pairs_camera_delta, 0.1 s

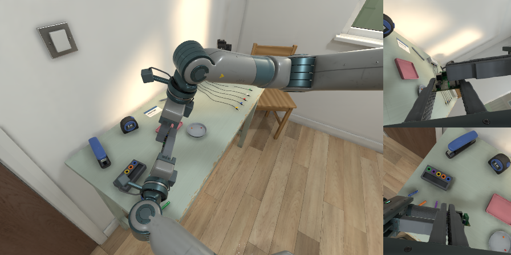R -95 28 555, -38 64 67, 12 -69 72, 4. L -69 31 588, 13 -68 72, 37 -64 -67, 44. Camera 1390, 3 -72 -69

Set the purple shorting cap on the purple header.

R: position x=+1 y=+0 z=+1 rotation rx=+0.0 ry=+0.2 rz=-0.2 grip=-4 | L: position x=-1 y=+0 z=+0 rotation rx=+0.1 ry=+0.0 rz=+0.0 grip=-10
